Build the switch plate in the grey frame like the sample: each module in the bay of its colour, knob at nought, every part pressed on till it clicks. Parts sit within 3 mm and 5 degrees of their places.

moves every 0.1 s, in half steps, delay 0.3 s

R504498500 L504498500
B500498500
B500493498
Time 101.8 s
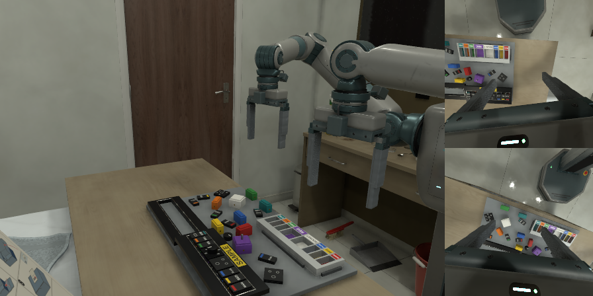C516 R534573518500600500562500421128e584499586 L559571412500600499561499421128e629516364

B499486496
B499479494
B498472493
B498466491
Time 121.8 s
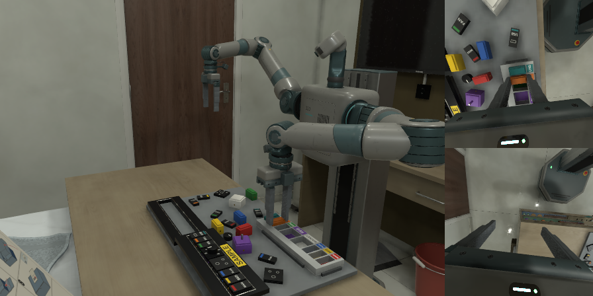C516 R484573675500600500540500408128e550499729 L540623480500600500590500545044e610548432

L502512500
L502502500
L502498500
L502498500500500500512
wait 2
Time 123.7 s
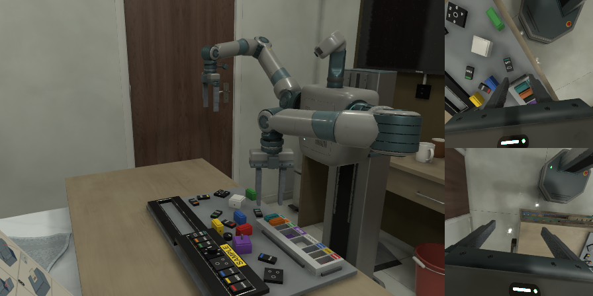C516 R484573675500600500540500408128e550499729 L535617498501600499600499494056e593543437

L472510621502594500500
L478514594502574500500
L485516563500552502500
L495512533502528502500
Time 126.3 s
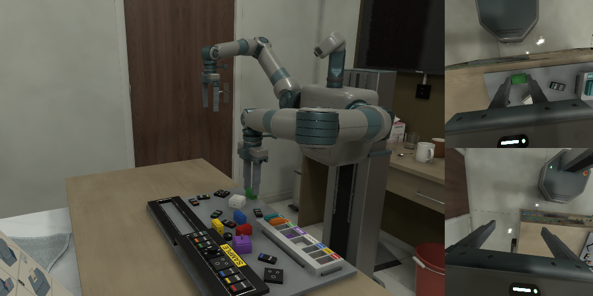C516 R484573675500600500540500408128e550499729 L525623536500600500547500412044e558545458

L533470389500424498500
L537490374500412498500e612494430
L539498368498408498500
L539498368498406498500
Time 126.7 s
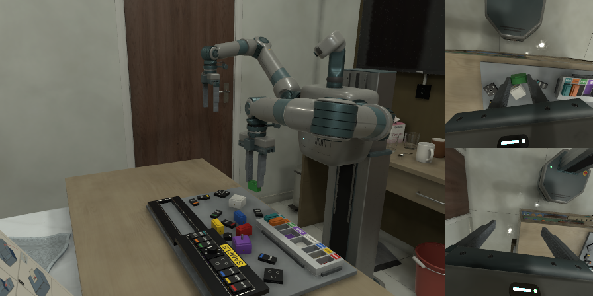C516 R484573675500600500540500408128e550499729 L528612526499600500568501426044e566539453

L539498368498406498500
L539498368500408500500
L539500370498410500500e615516464
L536508382498418500500e600516473
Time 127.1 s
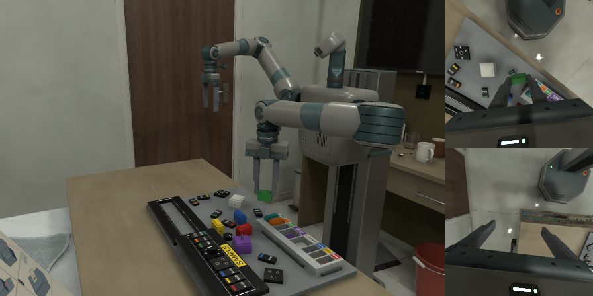C516 R484573675500600500540500408128e550499729 L534612502500600500597500476044e588539440

L530516403498430500500e577514483
L519526436498454500500e545516490
L509528465498476500500
L505522488
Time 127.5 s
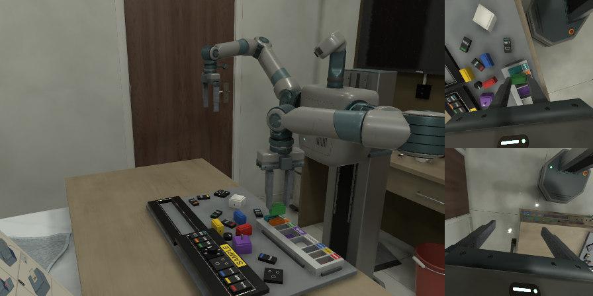C516 R484573675500600500540500408128e550499729 L541613480500600500596500530044e609543433

L504514498500498500500
hold
hold
hold
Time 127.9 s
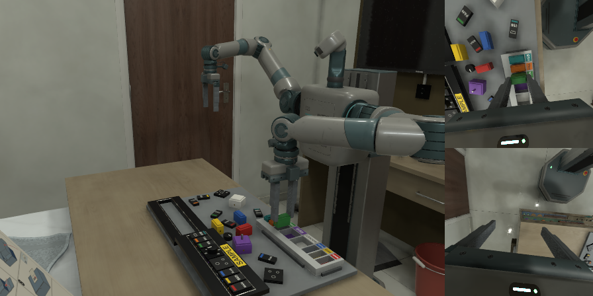C516 R484573675500600500540500408128e550499729 L542617474500600500590500544044e616545431

hold
L502500502
L504504502
L504508502
L502510500
L502510500
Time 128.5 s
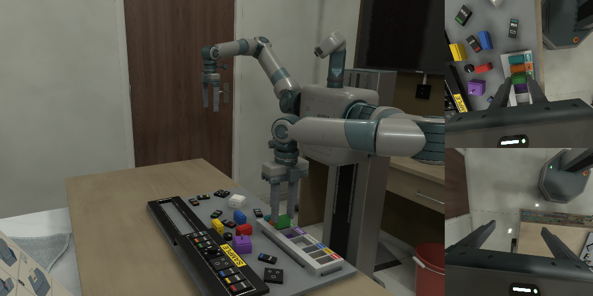C516 R484573675500600500540500408128e550499729 L543618474500600500590500544044e616546431

L502510500
L502512502
L502512500
L502514500
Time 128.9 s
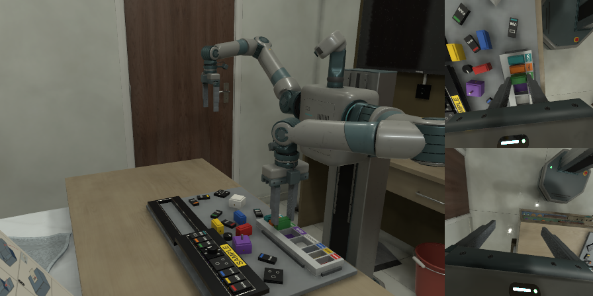C516 R484573675500600500540500408128e550499729 L543620474500600500590500544044e616547431

L502516500
L502516500
L502516500
L502520500
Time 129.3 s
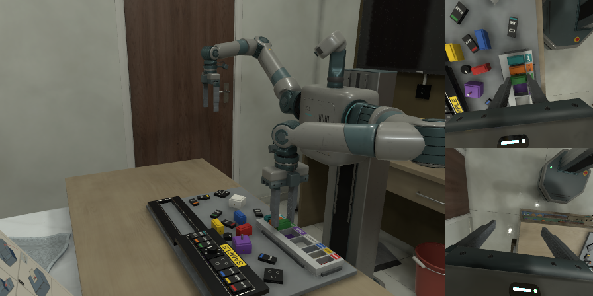C516 R484573675500600500540500408128e550499729 L543622474500600500590500544044e616548431

L502524500
L502526500
L502524500
L502524500
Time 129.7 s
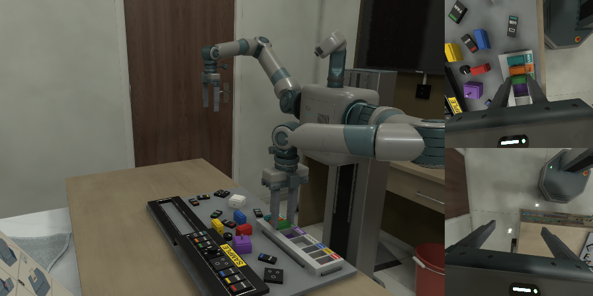C516 R484573675500600500540500408128e550499729 L543623474500600499590500544044e616548431

hold
hold
L502512500
L502502500
L502498500
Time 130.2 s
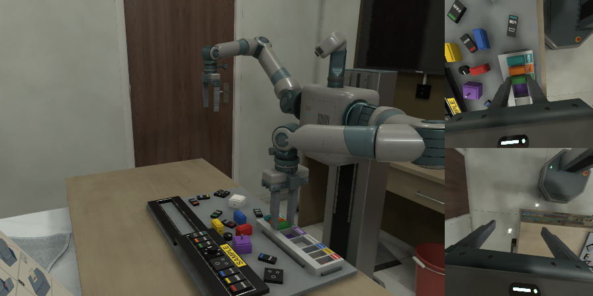C516 R484573675500600500540500408128e549499729 L543624474500600500590500544044e616549431

L502498500500500500512
hold
hold
hold
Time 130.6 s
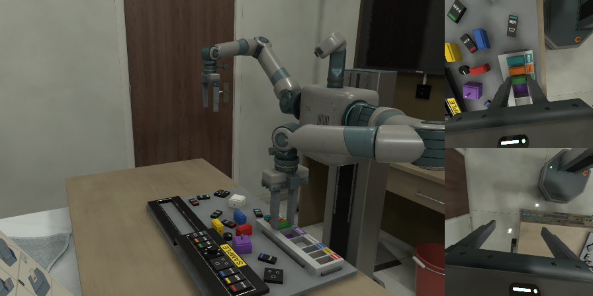C516 R484573675500600500540500408128e550499729 L543624474500600500590500544044e616549431

L502496502
L502478500
L498458498500496500500
L485444489500480500500
L468444479500462500500e482472506
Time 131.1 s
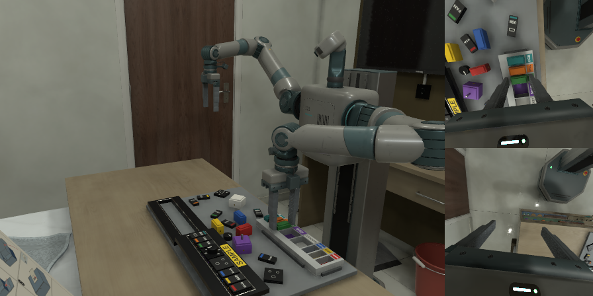C516 R484573675500600500540500408128e550499729 L543623474500600500590500544056e616549431

L449462464500438500500e467474509
L432482452500418500500e457482510
L421496445500404498500e443488513
L417500441500400500500
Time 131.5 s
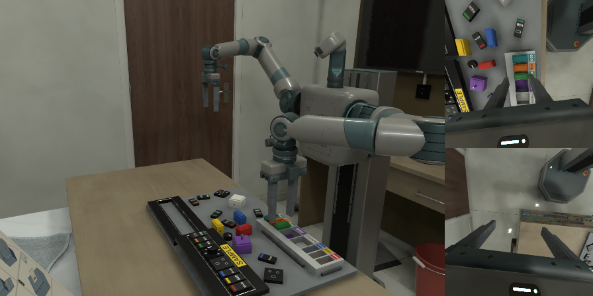C516 R484573675500600500540500408128e550499729 L540615472500600500584500554056e615545431

L417498443500400500500
L421500445498404502500
L434504454498418502500
L449510462498436502500
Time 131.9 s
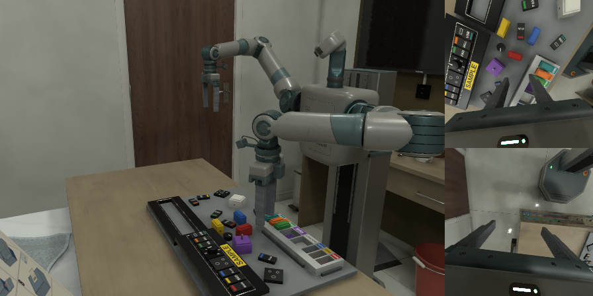C516 R484573675500600500540500408128e550499729 L527613463501600500544499590056e606542434

L470514477498462502500
L487516489498482500500
L498514496
hold
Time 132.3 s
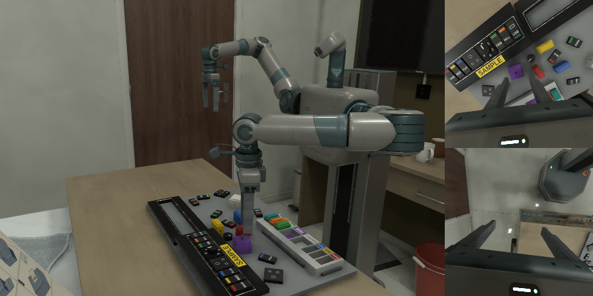C516 R484573675500600500540500408128e550499729 L514614454501600501492499600056e597543436

hold
hold
hold
L502514500500500502500
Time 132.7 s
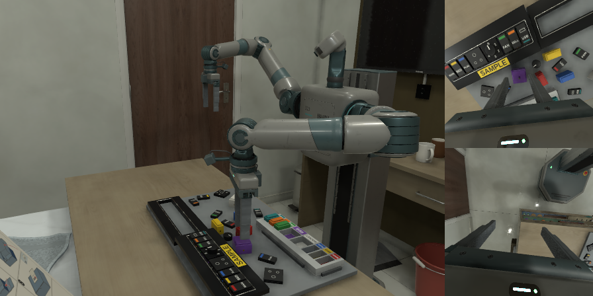C516 R484573675500600500540500408128e550499729 L512616453501600500484500599056e595544436

L504528500e502510498
L504536500e500514498
L504532500e494510501
L502526502
L502518502
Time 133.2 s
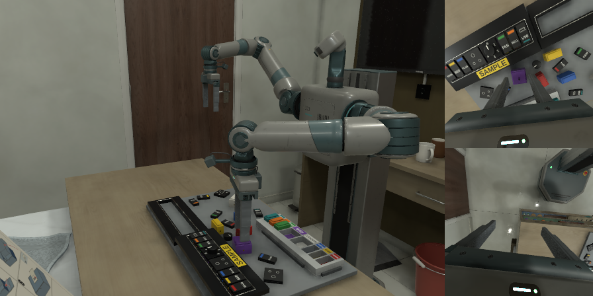C516 R484573675500600500540500408128e550499729 L512619453500600500484500599056e596545436

hold
L502502500
hold
L502500500500500500475
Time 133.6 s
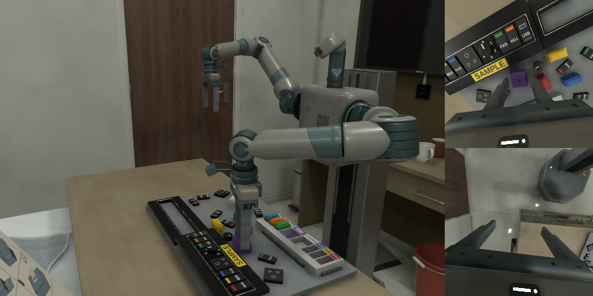C516 R484573675500600500540500408128e550499729 L512624453500600500484500599056e595546436

hold
hold
hold
hold
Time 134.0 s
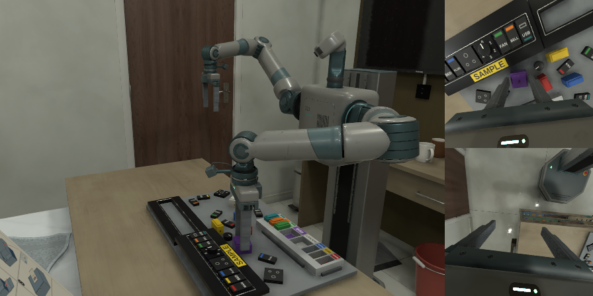C516 R484573675500600500540500408128e550499729 L512625453500600500484500599054e595547436

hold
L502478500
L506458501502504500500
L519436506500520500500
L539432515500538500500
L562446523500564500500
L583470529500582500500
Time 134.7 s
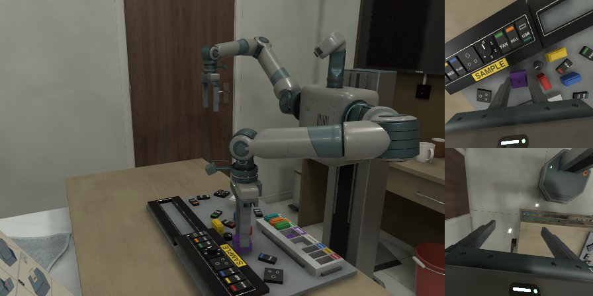C516 R484573675500600500540500408128e550499729 L512622453500600500485500599044e596545436

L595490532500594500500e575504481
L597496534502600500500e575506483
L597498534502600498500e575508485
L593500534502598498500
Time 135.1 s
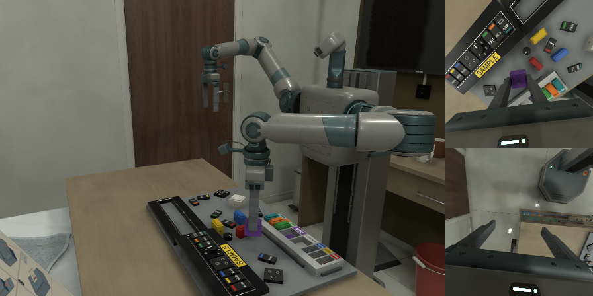C516 R484573675500600500540500408128e550499729 L522612456500600500519500598044e604543434

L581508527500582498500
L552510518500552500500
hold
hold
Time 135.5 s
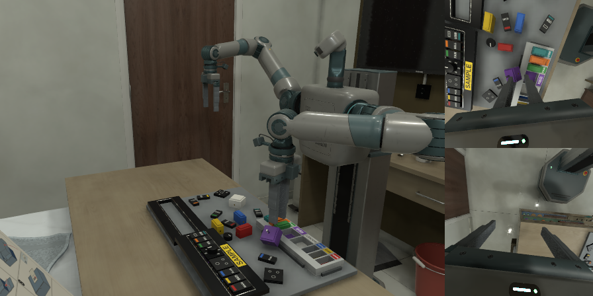C516 R484573675500600500540500408128e550499729 L539612462500600500573500569031e618544431

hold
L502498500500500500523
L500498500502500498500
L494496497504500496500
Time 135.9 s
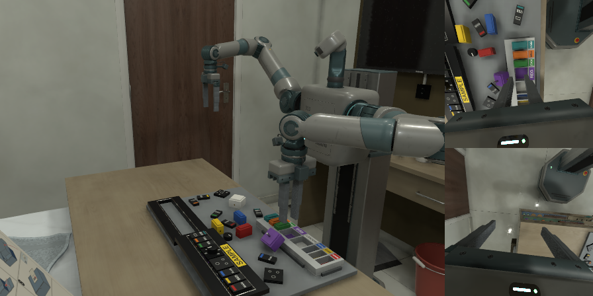C516 R484573675500600500540500408128e550499729 L545613464499600500586501550031e623546430

L481494488509500485500
L468490479514498475500
L453492472519498466500
L445494465523498460500
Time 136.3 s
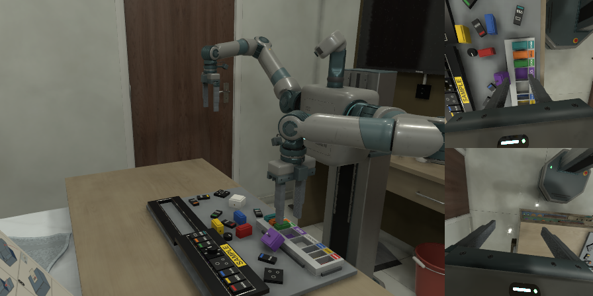C516 R484573675500600500540500408128e550499729 L545613464501600501586499550054e623546431

L445500463524500458500
L451506464526500456500e363508542
L461514469524498456500e364510550
L472518476524498458500e368510558
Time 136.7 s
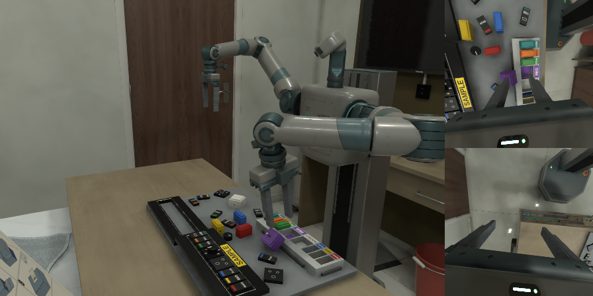C516 R484573675500600500540500408128e550499729 L537612459520597512583477550054e607545433

L487522487519498464500e392510553
L499522494516500473500e421516543
L506516499e458518522
L508512501503500494500e483514510
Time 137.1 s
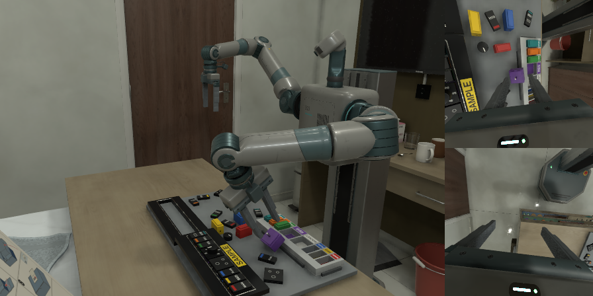C516 R484573675500600500540500408128e550499729 L529614454545585528572447544054e583547441

hold
hold
hold
L508506503498502502500
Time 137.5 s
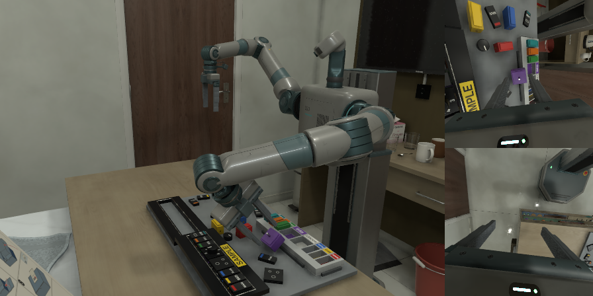C516 R484573675500600500540500408128e550499729 L529617453555576535565435540054e574549446

L517514507
L521520508498500502500
L521520508498500502500
L515516507
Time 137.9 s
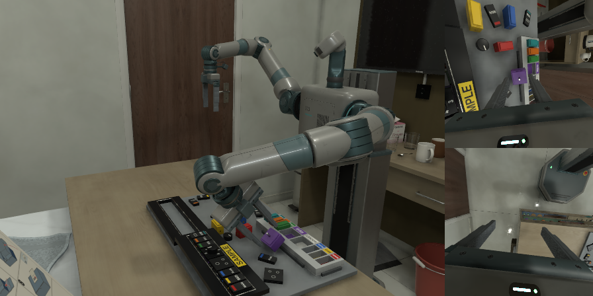C516 R484573675500600500540500408128e550499729 L529618453555576534565435540054e574549446

L510510505
L506504503
hold
hold
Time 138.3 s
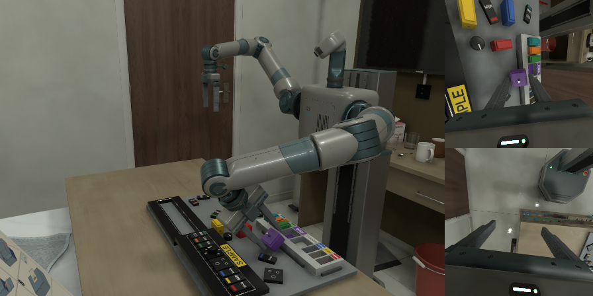C516 R484573675500600500540500408128e550499729 L532622455555577533566436540054e578550444

L502500500500500500477
hold
hold
hold
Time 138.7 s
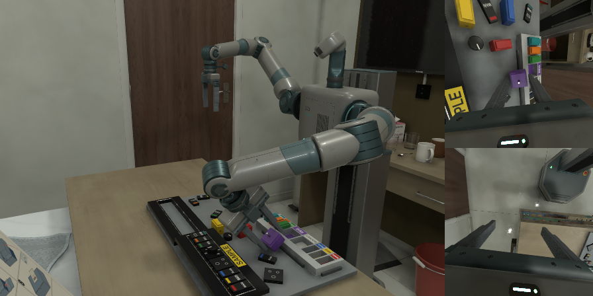C516 R484573675500600500540500408128e550499729 L533622455555577533566436540054e578550443

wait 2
L502496500
L502492500498500504500
L504480502493500513500
L508470505488502523500
L519462512483504532500
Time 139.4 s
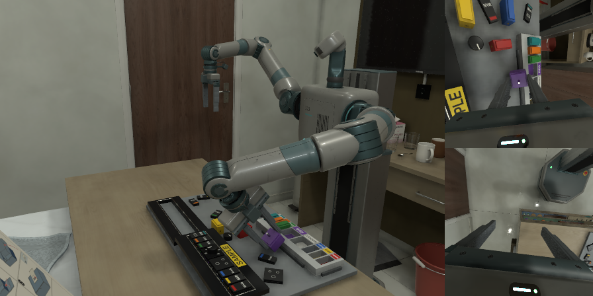C516 R484573675500600500540500408128e550499729 L533622455555577533566436540044e578550443

L528462518481506538500
L534466523480506542500
L538474527480506542500
L543484528478506542500
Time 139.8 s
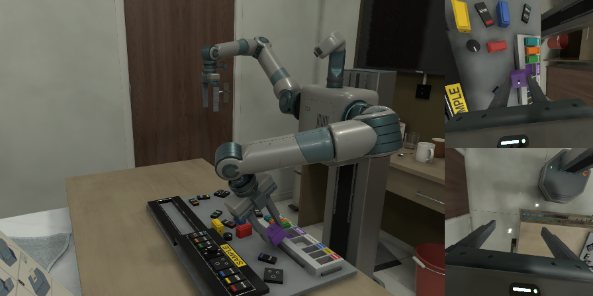C516 R484573675500600500540500408128e550499729 L534618456543587525575450544044e587545440

L543492528479506540500
L541502529479506538500e597504484
L536510525483504534500e583508489
L526516520490504523500
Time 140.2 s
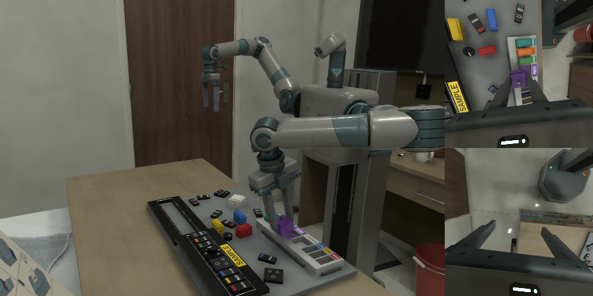C516 R484573675500600500540500408128e550499729 L541614461519598510586479546044e608540434

L517520513
L509516507
L504512502500500500500
hold
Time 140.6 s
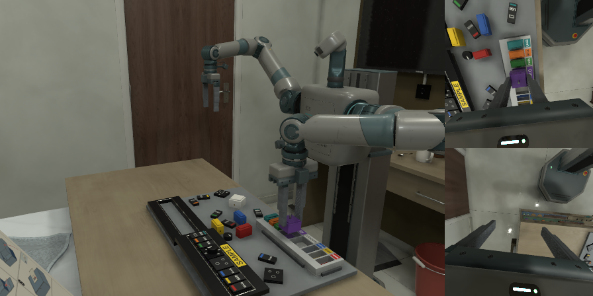C516 R484573675500600500540500408128e550499729 L546615464501600500590499545044e624541431

hold
hold
hold
hold
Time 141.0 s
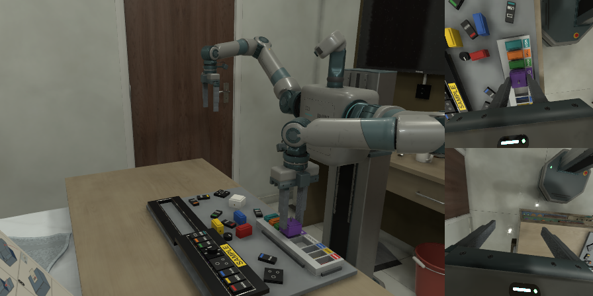C516 R484573675500600500540500408128e550499729 L547618465500600500590500544044e625542431

L502500502
L502502502
L502504502
L502508500
L502510500
L502512500
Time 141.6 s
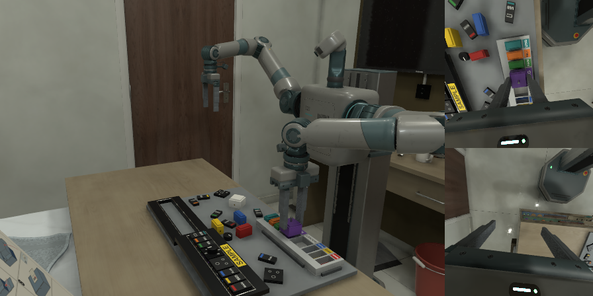C516 R484573675500600500540500408128e550499729 L547618465500600500590500544044e625542431

L502512500
L502512502
L502512502
L502514502
